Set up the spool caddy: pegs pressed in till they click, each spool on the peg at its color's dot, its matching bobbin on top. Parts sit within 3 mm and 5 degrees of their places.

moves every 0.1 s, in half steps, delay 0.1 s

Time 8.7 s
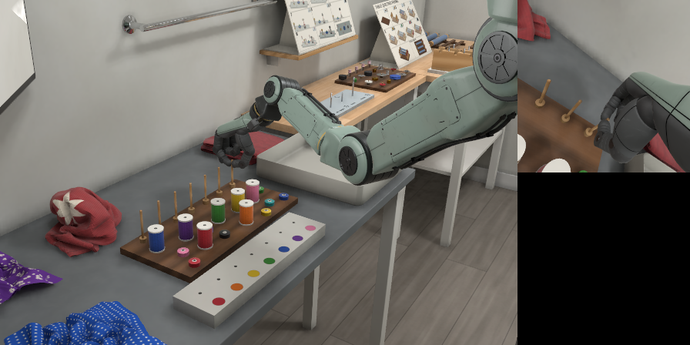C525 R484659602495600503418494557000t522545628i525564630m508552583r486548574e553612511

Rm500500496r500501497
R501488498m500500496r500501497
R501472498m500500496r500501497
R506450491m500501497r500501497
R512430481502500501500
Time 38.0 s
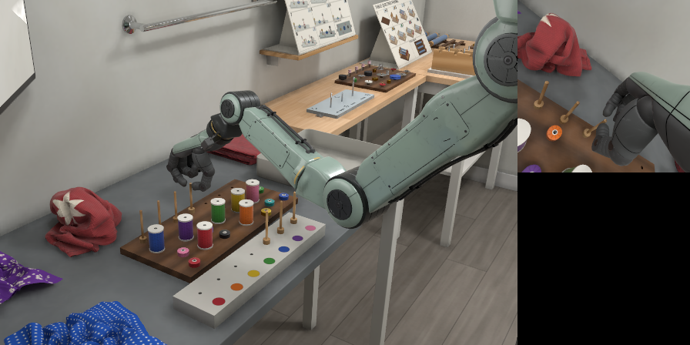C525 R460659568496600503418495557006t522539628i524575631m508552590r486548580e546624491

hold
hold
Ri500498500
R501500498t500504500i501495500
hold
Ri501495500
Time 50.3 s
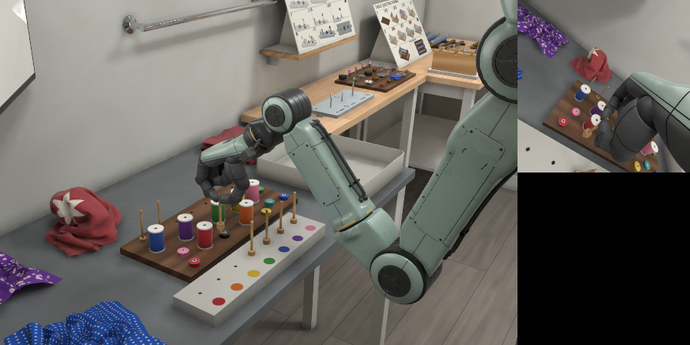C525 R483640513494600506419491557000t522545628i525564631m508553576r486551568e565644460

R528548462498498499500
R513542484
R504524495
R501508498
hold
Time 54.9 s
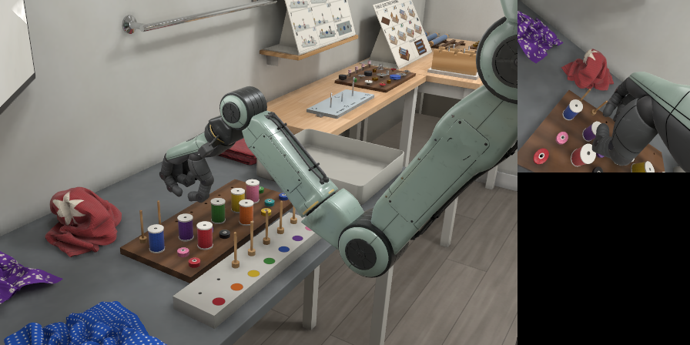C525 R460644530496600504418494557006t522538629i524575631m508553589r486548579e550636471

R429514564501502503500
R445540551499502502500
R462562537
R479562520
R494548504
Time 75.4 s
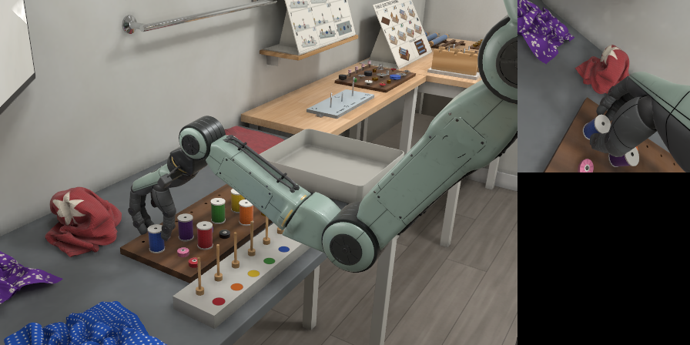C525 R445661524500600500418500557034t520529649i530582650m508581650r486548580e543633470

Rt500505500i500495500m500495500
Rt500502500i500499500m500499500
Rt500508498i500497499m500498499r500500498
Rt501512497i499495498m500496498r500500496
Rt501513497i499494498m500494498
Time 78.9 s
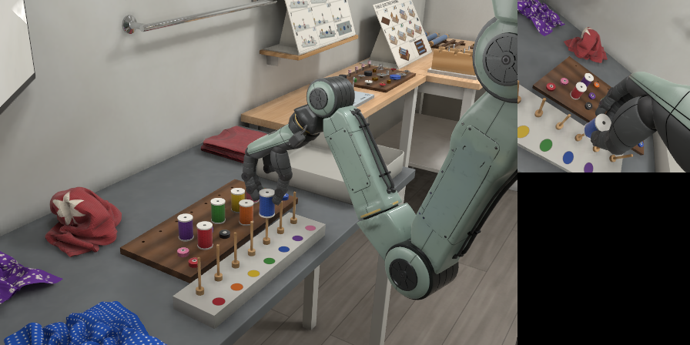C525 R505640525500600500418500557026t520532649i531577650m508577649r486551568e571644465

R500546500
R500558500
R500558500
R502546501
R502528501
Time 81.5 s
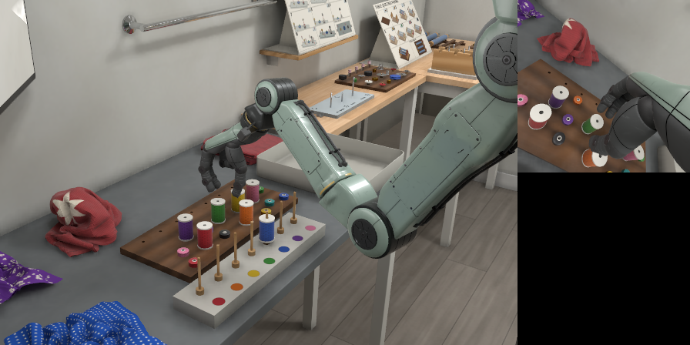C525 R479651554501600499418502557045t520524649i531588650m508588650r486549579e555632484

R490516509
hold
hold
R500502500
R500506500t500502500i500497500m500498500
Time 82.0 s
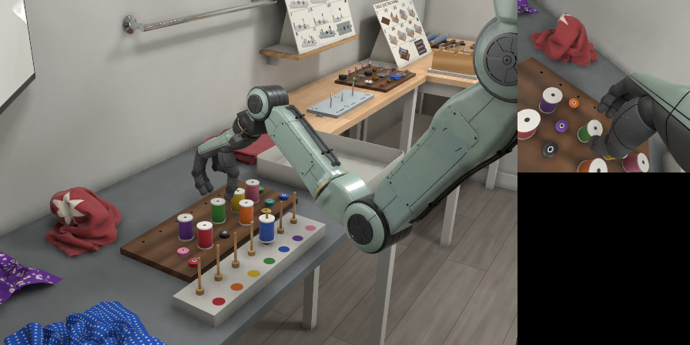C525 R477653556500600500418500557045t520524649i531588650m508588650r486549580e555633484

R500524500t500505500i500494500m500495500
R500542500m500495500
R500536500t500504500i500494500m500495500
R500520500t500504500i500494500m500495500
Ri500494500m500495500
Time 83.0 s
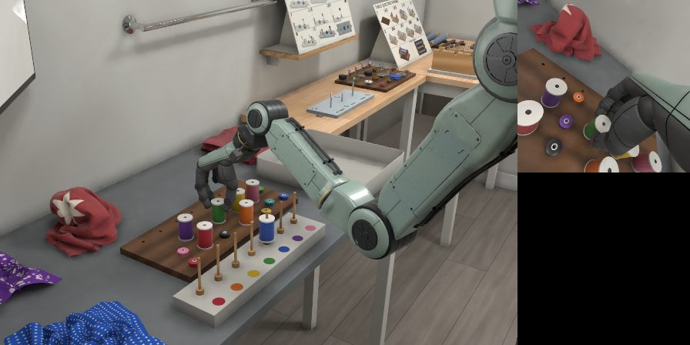C525 R477661556500600500418500557028t520530649i531576650m508577650r486549580e556634482

Rm500497499
R501498498i499495499r500500497
R502482494t501509498i499494498m500495498r500500497
R508466486r500500497
R519450462i499494498r500501497
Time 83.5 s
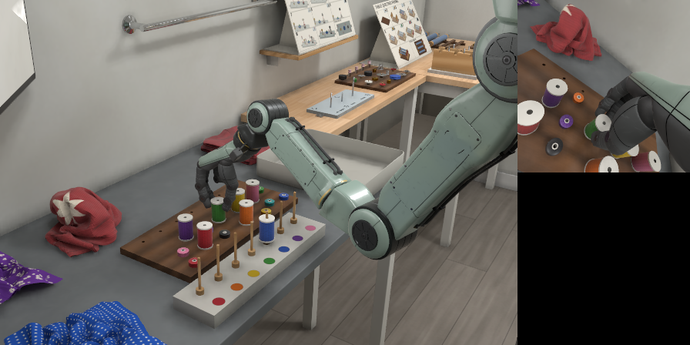C525 R477658555500600500418500557026t519532649i531576650m508578650r487549574e556634481

R529442438t501511498r500501497
R535440423i499494498r500501497
R539448417t502513497i499493498m499495498r500501497
R542454416r500501497
R543458414r500501498
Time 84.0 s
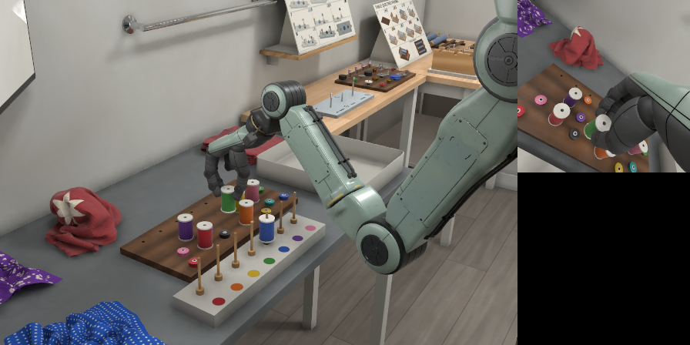C525 R485645539499600501418499557025t519532649i531576650m508577649r486550569e560638474

R541460413r500501499
R539466417
R530484435
R520498454
R511502478
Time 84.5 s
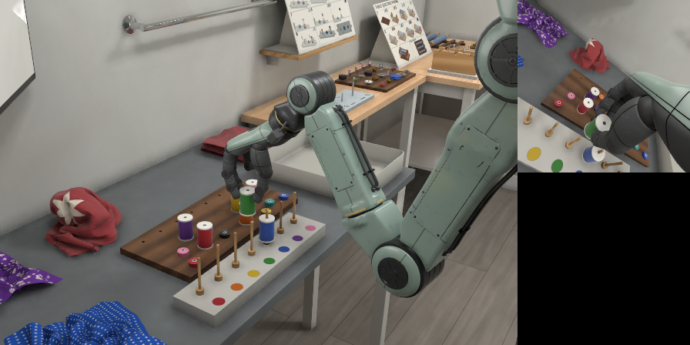C525 R496635516499600501418499557025t519532649i531576650m508577649r486552567e566643463

R504502495
hold
hold
R500504496
R500508494
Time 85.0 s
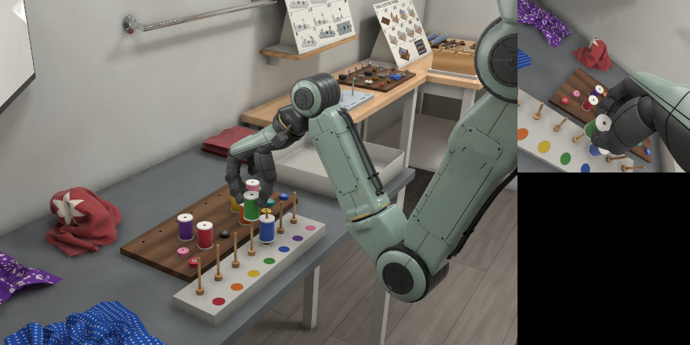C525 R497636514500600500418500557025t519532649i531576650m508577649r486552567e567643463

R501510496
R500510500
R500512500
R500514500
R500510500
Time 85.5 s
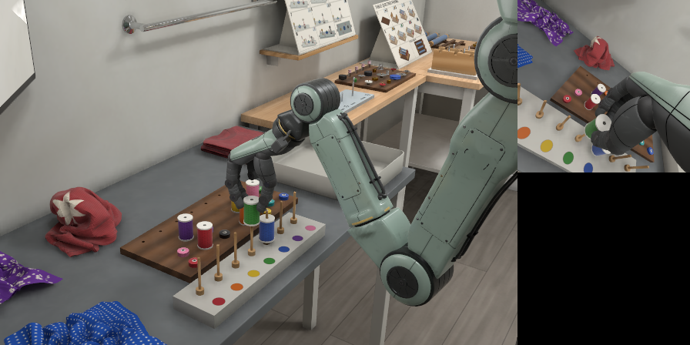C525 R497639513500600500418500557025t519532649i531576650m508577649r486552567e568644461

hold
hold
R500522500
R500546500
R500558500
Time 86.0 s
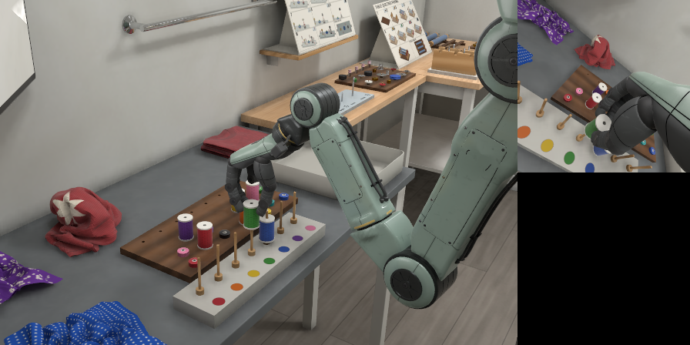C525 R497642513500600500418500557025t519532649i531576650m508577649r486552567e570645460

R502558501
R502546501
R500530500
hold
R500502500
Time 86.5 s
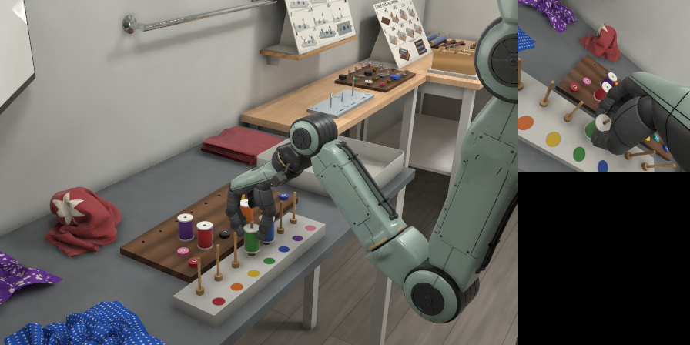C525 R497655514500600500418500557025t519532649i531576650m508577649r486552567e577647453

R500502500
hold
Rt501509498i499494499m500497500
Rt500503500i500498500m500499500
R500500500t500499500i500500499m500500499
R500500500i500501500m500500499
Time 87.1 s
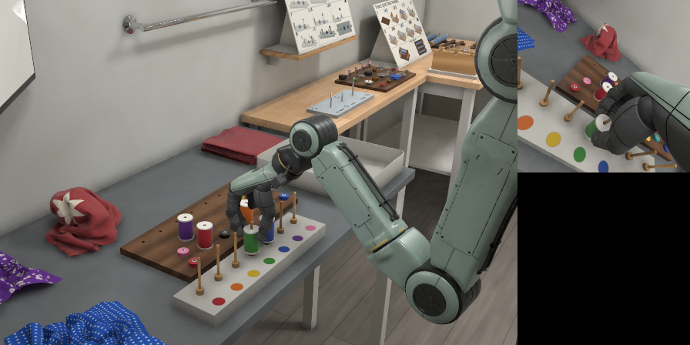C525 R497655514500600500418500557026t519531649i531576650m508578650r486552567e577647453

R500498500i500501500m500501500
Rt500499500i500501500m500502500
R500492500t500497500i500503500m500503500
R500472504500498500500t500493500i499509500m500507500r500499503
R499452513500494500500i499510500m500508501r500499506
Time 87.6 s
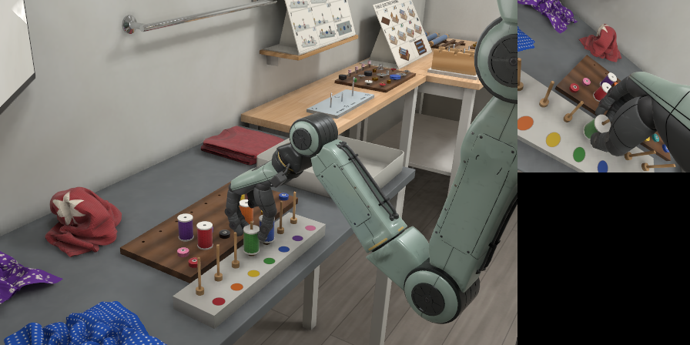C525 R497654514500600500418500557033t519529649i531580650m508581649r486552568e577647454

R497444535500492500500r500499506
R494448560500492500500t500499500r500499507
R492472579500492500500r500499506
R492498590500492500500r500498505
R494516592500494500500
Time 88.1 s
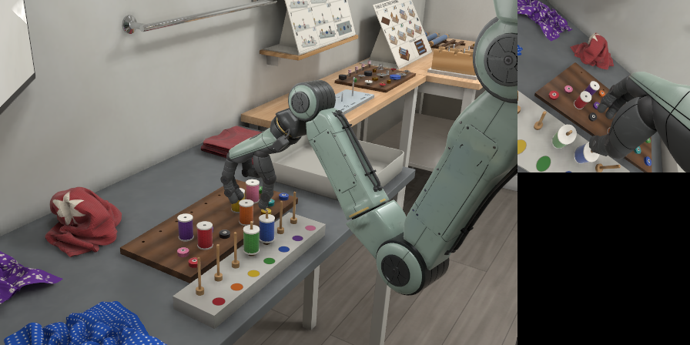C525 R495643528500600500414500551045t519524649i530588650m508588650r487549578e567643467

R492526590500494500500
R492534585502494501500
R492536579502492501500
R497532557502492501500
R498526533502494501500
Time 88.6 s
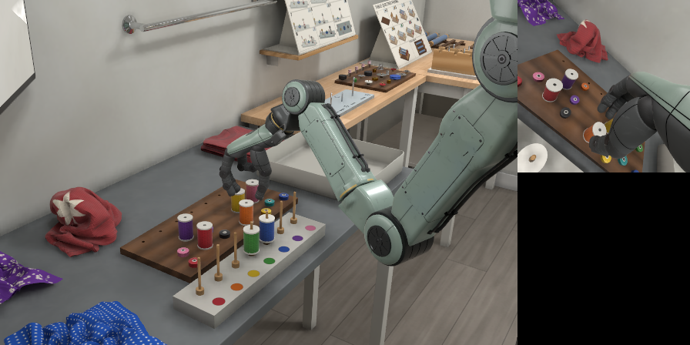C525 R494651553500600499410501544045t519524649i530588650m508588650r487548580e564636482

R499516513
R499506502
R500502500
hold
R500504500t500502500i500498500m500498500
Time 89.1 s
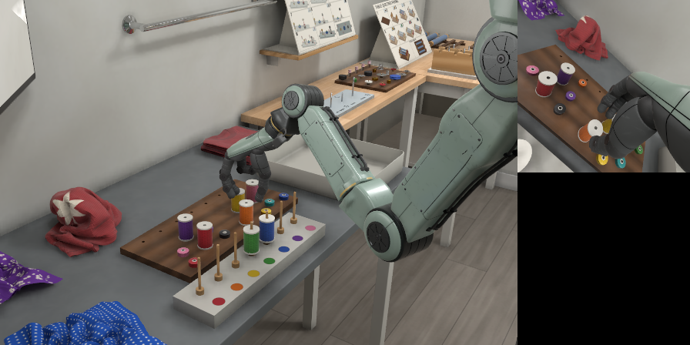C525 R493654554500600500409500542045t519524649i530588650m508588650r487548580e564636482

R500522500t500506500i500495500m500495500
R500540500i500494500m500495500
R500536500t500505500i500494500m500495500
R500520500t500504500i500494500m500495500
R500508500t500504500i500494500m500495500
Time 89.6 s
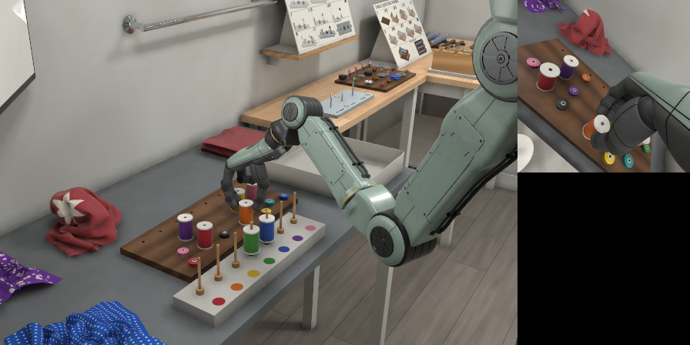C525 R493661555500600500409500543031t519530649i530580650m508581650r487548580e565638480

Rt500505500i500494500m500495500
Rt500500499i500500499m500498500
Rt501506499i500497499m500498499r500500499
Rt501511497i499495498m500496498r500500497
Rt501513498i499494499r500500496
Rt501509498r500500496
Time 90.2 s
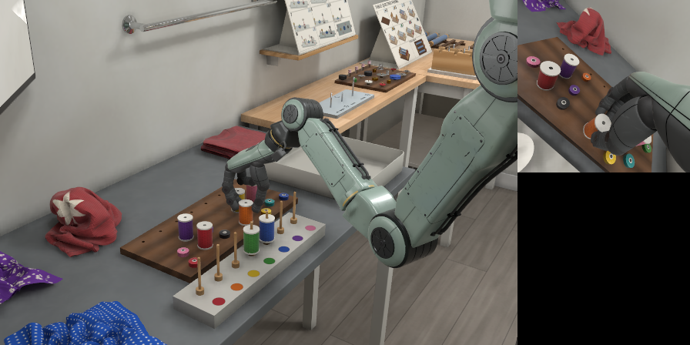C525 R493661555500600500410500543027t519532649i531578650m508578650r487548578e565638480

R499498497r500500496
R498486493500502500500r500500497
R497474481500504500500r500501497
R491460458500506500500r500501497
R485454434500506500500
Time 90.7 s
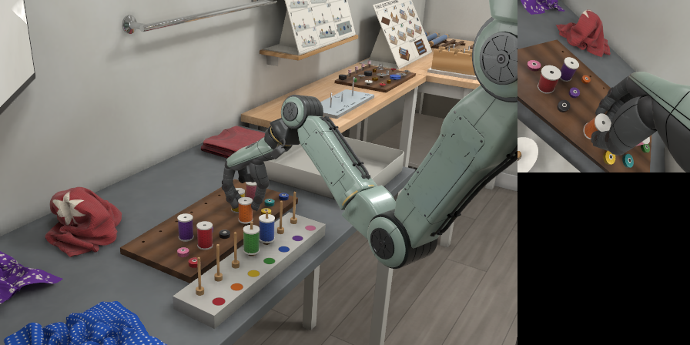C525 R493658553500600500410500544027t519532649i531578650m508578650r487548572e565638479

R484454421500506500500t501511497m500496498r500501497
R483456414500506500500t502512497i499493498m500495498
R482458409t502513497r500501498
R482460409498504499500r500502499
R482462409498506499500r500502499
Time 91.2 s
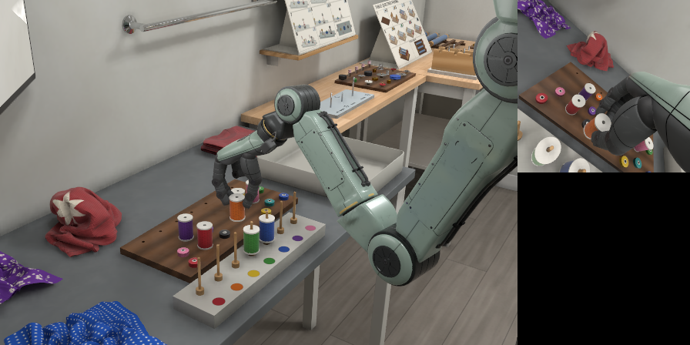C525 R489646531499600501413499549026t519533648i531578650m508578650r487550568e564641470

R480462408498506499500
R480460408498504499500
R480464408498504499500
R480472408498506499500
R483484414498506499500
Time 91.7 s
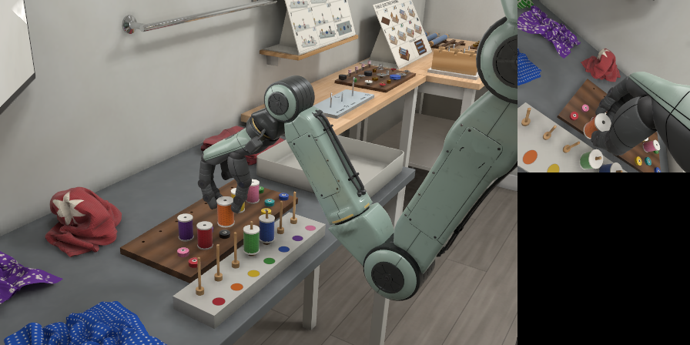C525 R484635506499600501416499554026t519533648i531578650m508578650r486552567e560642462

R488504437498504499500
R492520465498504499500
R497516486
hold
hold
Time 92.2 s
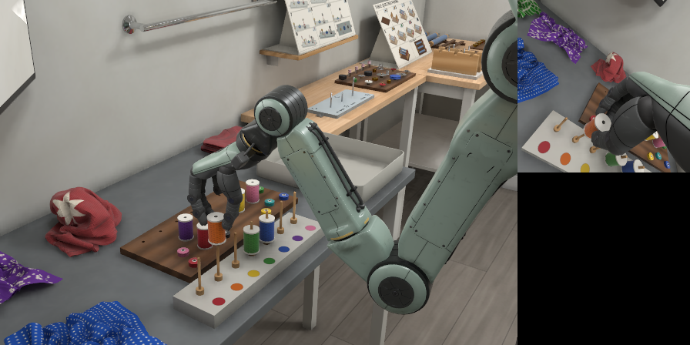C525 R481636491500600500418500558026t519533648i531578650m508578650r486552567e560643455

hold
R501504498
R501508498
R501510498
R501510498
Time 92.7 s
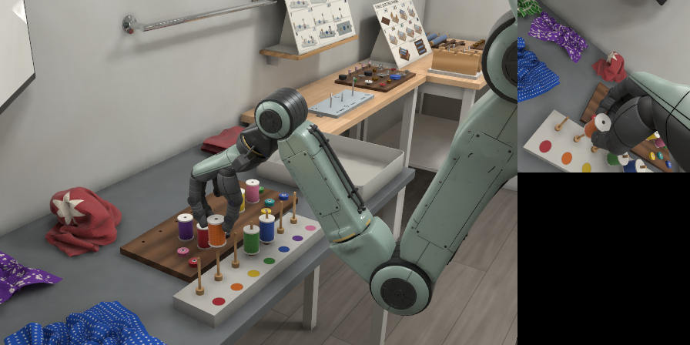C525 R481637491500600500418500557026t519533648i531578650m508578650r486552567e561643454

R500512500
R500514500
R500510500
hold
hold
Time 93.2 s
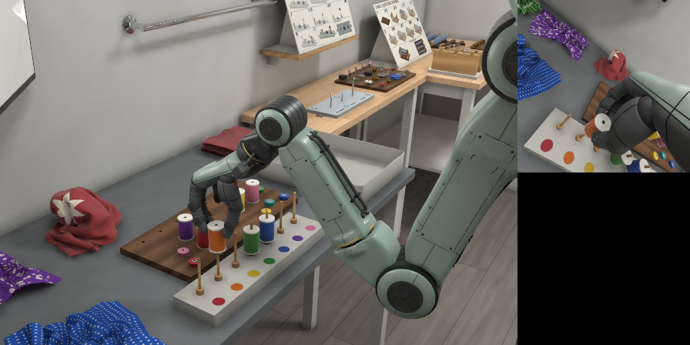C525 R481640491500600500418500557026t519533648i531578650m508578650r486552567e563644454

R502522501
R502544501
R502556501
R502560501
R500546500
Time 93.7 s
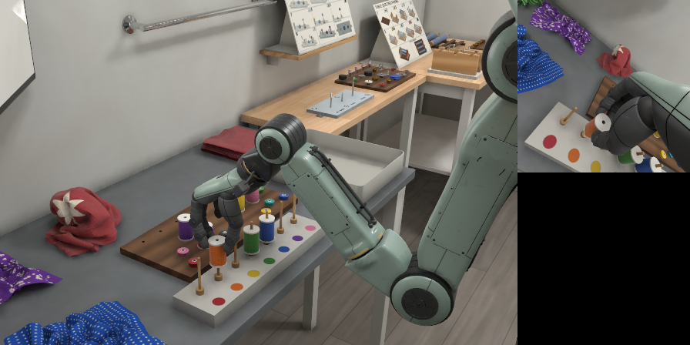C525 R481650491500600500418500557026t519533648i531578650m508578650r486552567e569646451

R500528500
R502514501
hold
R500502500
hold
Rt501509498i499494499m500496499
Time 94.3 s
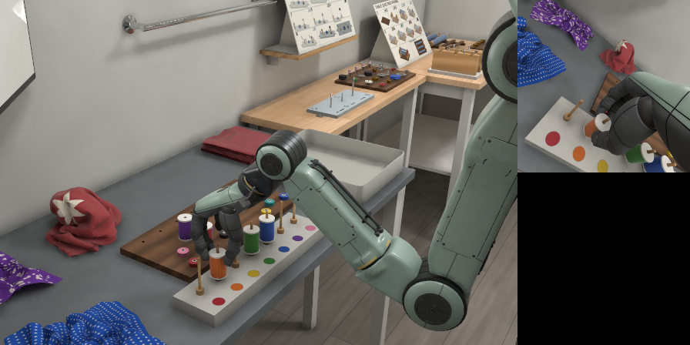C525 R481655491500600500418500557026t519533648i531578650m508577650r486552567e574647449

Rt500503500i500498500m500499500
R500500500t500499500i500501500m500501500
hold
R500498500i500501500m500501500
Rt500499500i500501500m500501500
R499492502500498500500t500497500i500503500m500503500
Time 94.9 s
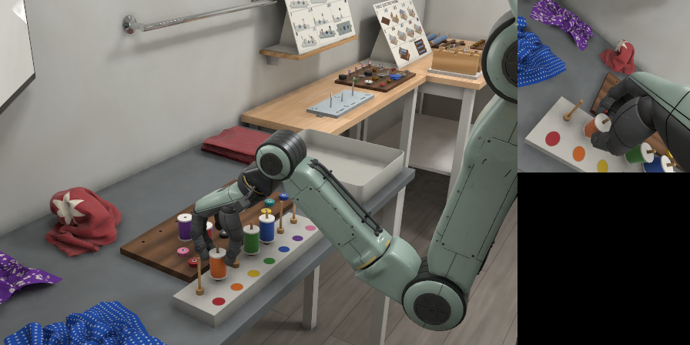C525 R481655491500600500418500557030t519531649i531580650m508579650r486552567e573647449

R496472509500490500500t500493500i500508500m500508500r500498503
R489454522500480500500m500508500r500497507
R476458549500474500500r500497508
R463472576501472498500r500499507
R459492587500474500500r500500505
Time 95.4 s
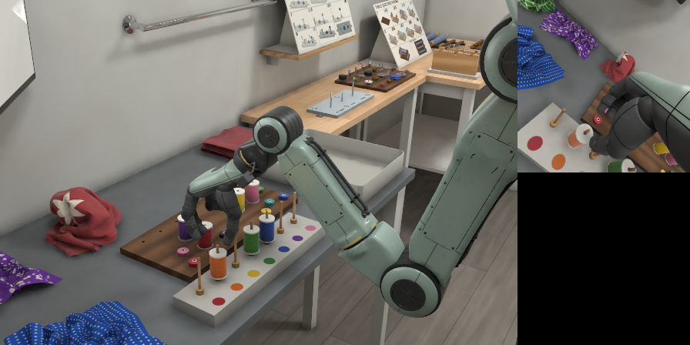C525 R476646501500600500409500541045t519524649i531588650m508588650r487548576e562643459

R458508591500474500500
R460516590500474500500r500500502
R458518589501474503500
R459522587501474503500
R461522581501476503500
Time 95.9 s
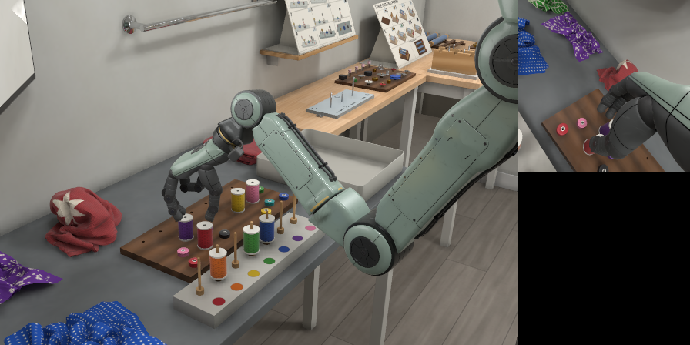C525 R465650526501600500401501516045t519524649i531588650m508588650r487549579e551634476

R470518564501476503500
R481514542501476503500
R490510520502486501500
R496504505502496501500
hold
